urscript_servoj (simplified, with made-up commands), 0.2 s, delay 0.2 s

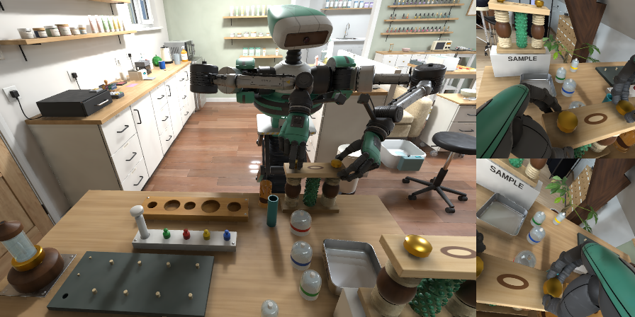R joints 112 29 -95 103 66 -90 91, 535 -51 172, 0 -1 -100, 95 -30 0, 21, tips 15 28 124, 24 63 125, 5 64 125, -10 42 56, -22 41 51. L joints 113 61 -110 115 77 -26 78, 535 75 151, -1 -71 -71, -100 1 0, 52, tips 16 -12 125, 24 -80 125, 6 -80 125, -10 -43 56, -22 -42 51. Torso joints 239. Base. Camera 1111 -194 530, -86 -4 -51, -3 100 -2
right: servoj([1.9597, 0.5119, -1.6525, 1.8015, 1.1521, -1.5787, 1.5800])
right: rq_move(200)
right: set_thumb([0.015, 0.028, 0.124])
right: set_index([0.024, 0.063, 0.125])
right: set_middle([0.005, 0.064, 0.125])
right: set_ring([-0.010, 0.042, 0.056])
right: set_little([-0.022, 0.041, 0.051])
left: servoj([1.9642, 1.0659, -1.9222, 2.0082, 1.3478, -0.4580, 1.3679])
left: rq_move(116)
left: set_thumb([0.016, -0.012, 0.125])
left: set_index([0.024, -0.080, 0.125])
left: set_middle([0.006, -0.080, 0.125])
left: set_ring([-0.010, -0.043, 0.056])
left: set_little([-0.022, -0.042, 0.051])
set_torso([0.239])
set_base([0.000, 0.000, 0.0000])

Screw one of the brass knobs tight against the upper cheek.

right: servoj([1.9123, 0.2174, -1.6368, 1.4234, 1.2906, -2.0299, 2.2510])
right: rq_move(240)
right: set_thumb([0.017, 0.049, 0.117])
right: set_index([0.022, 0.052, 0.121])
right: set_middle([0.005, 0.053, 0.120])
right: set_ring([-0.011, 0.042, 0.056])
right: set_little([-0.021, 0.041, 0.051])
left: servoj([1.9648, 1.0680, -1.9226, 2.0084, 1.3546, -0.4571, 1.3600])
left: rq_move(156)
left: set_thumb([0.017, -0.042, 0.118])
left: set_index([0.023, -0.064, 0.122])
left: set_middle([0.006, -0.064, 0.121])
left: set_ring([-0.010, -0.044, 0.056])
set_base([0.000, 0.000, -0.0001])
